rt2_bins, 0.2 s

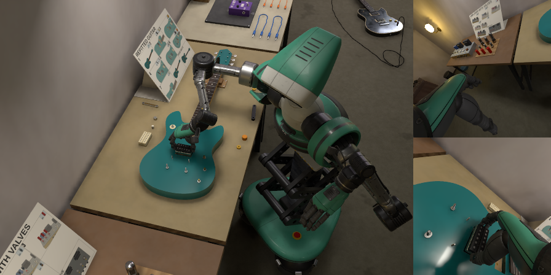R 520 -201 72, 0 -1 -100, 70 -71 1, 65, tips 15 4 124, 24 84 125, 6 84 125, -10 43 56, -22 41 51. L 337 415 258, 0 0 -100, -100 0 0, 96, tips 15 12 123, 21 -106 124, 4 -106 125, -13 -107 122, -28 -104 102. Base. Camera 963 885 1400, -31 -60 -74, -88 48 -3

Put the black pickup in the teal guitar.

0 128 128 127 128 128 128 121 128 128 128 128 128 128 128 128 128 128 128 128 128 128 128 128 128 128 128 128 128 0 128 128 128 128 128 128 128 128 128 128 128 128 128 128 128 128 128 128
